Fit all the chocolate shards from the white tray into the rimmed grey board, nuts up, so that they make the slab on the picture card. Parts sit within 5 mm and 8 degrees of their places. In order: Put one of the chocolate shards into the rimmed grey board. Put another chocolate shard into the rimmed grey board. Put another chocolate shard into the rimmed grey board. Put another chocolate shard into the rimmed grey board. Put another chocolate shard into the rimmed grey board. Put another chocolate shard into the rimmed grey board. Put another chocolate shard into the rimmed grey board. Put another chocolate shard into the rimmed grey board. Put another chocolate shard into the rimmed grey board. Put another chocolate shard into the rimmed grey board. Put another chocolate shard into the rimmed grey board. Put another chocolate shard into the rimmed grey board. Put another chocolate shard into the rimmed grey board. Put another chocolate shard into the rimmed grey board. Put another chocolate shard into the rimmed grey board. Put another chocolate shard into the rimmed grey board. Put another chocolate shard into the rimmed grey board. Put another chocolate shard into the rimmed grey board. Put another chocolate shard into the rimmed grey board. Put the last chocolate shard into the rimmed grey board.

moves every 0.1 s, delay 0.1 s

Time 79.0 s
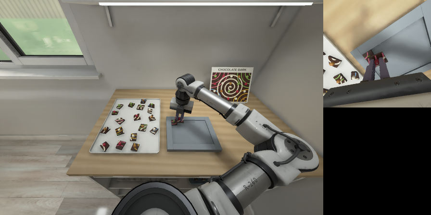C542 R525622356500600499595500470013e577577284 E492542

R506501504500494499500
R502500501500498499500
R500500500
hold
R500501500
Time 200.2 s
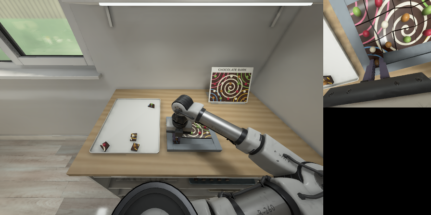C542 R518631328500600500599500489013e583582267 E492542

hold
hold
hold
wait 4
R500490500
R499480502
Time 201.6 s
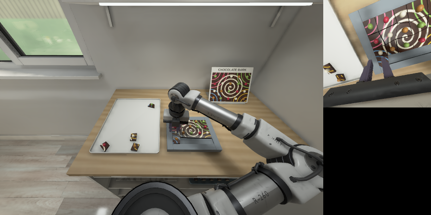C542 R513621338500600500599500488025e579576278 E492542

R473499554
R472501555501502500500
R472501555501502500500
R472502555501502500500
R473505555501502500500
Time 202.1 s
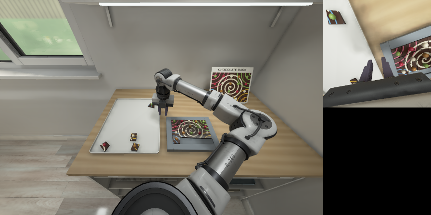C542 R499620366500600499599500485025e564572305 E492542

R473509555501502500500
R473511554501502500500
R476512548501502500500
R480512540
R486510529501501500500
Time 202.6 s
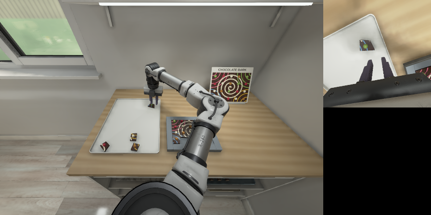C542 R485624394500600499598500481025e541574324 E492542

R492508520
R497504510
R499501503
hold
hold
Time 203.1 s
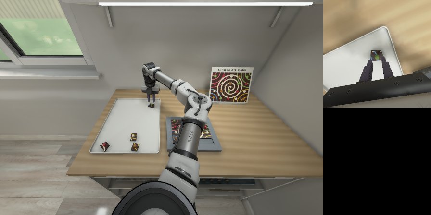C542 R480627403500600499598500480025e532576329 E492542

R500509500
R500517500
R500518500
R500514500
R500510500
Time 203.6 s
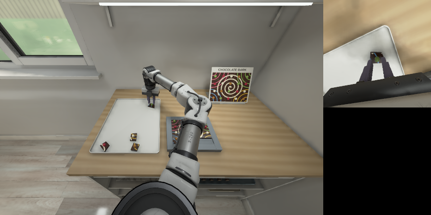C542 R480632403500600500598500480025e532578329 E492542

R500507500500500500484
R500504500
R500502500
hold
hold
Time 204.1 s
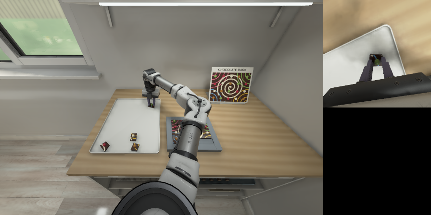C542 R480635403500600500598500480025e533580329 E492542

hold
hold
R500500500500500500495
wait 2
R500487500
R501475499
R505471492500499500500
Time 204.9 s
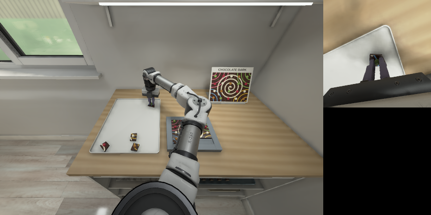C542 R480632403500600500598500480013e533579329 E492542

R511474483500497499500
R519478471500496500500
R525481461500495500500
R529489455499494500500e543498470
R530496452499494500500e543502466
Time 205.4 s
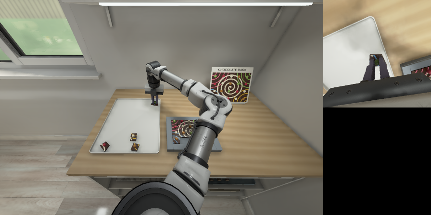C542 R489620389500600501599500487013e545572322 E492542

R531501451499494500500e542504463
R532501451499494500500
R531500451499493500500
R531501451499493500500
R531502451499494500500
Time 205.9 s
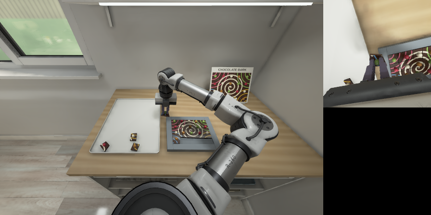C542 R505619363500600501600500499013e566573301 E492542

R532503451499494500500
R531504451499494500500
R530505452499494500500
R527505457499495500500
R523504464499495500500
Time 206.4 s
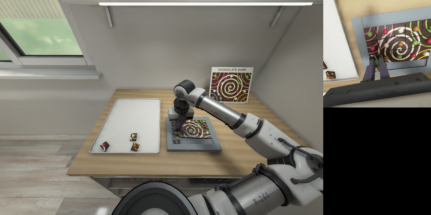C542 R521621337500600501600500510013e581577274 E492542

R517503474
R511503483499498500500
R506502491
R502501497500499500500
hold
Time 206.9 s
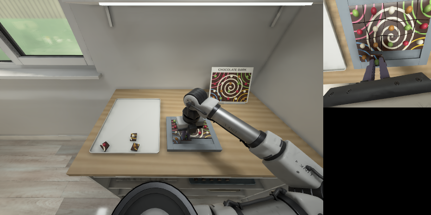C542 R528623327500600500599500514013e584580259 E492542

hold
R500507500
R500514500
R500515500
R500511500
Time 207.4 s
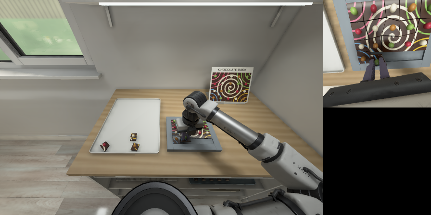C542 R528626327500600500599500514013e584582258 E492542

R500509500
R500507500
R500505500
R500504500
hold
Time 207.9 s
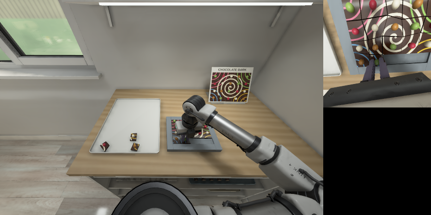C542 R528630327500600500599500514013e585584258 E492542

hold
hold
R500500500500500500512
hold
hold
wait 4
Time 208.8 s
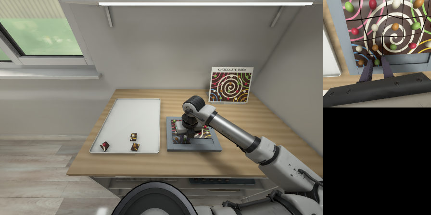C542 R528631327500600500599500514025e585584258 E492542

hold
R500490500
R498480500
R488478499
R476481498
R462486498500499500500
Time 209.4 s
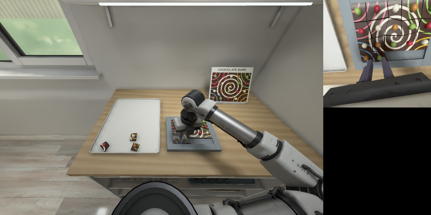C542 R523622327500600500599500514025e584579262 E492542

R451490498
R445495497
R443498497
R443500497500499501500
R442500496
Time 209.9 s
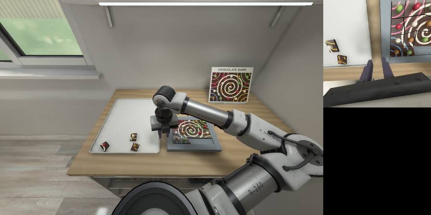C542 R497619326500600500599500515025e578573281 E492542

R442500496500499500500
R442500497500499500500
R443501498
R443501497500499501500
R443502497
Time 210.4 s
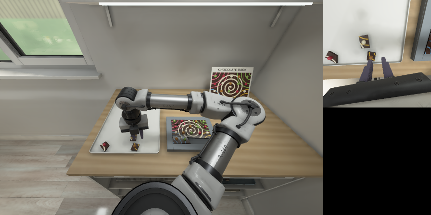C542 R466620324501600500599499517025e558565309 E492542

R442505497500499501500
R443508498
R444510498
R450511498500499500500
R458511498
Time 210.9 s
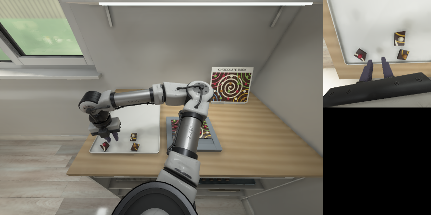C542 R434624323501600500598499519025e523563330 E492542

R470508499
R481506499
R491503500
hold
hold
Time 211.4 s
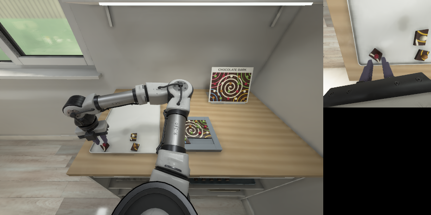C542 R424627322500600500598500519025e513564333 E492542

hold
hold
R499508501
R498516502
R498517501
